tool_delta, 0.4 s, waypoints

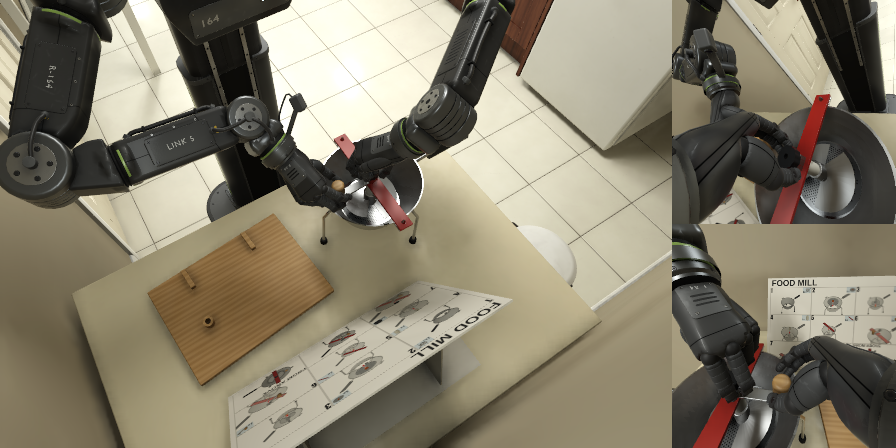R -2 674 432, 63 75 21, 31 0 -95, 28, tips 13 19 104, 20 60 106, 5 60 105, -9 34 55, -18 33 50. L 55 676 468, 0 100 0, 99 0 -12, 25, tips 13 -20 105, 20 -58 106, 6 -57 106, -9 -35 47, -18 -35 43. Base. Camera 857, -1 88 47, 100 1 0

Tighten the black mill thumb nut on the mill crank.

R500499500501500499500t500500500i500500500m500500500r500501499l500500500 L501501500499500395506t500502500i500497500m500497500r500500500l501501501 B500500500
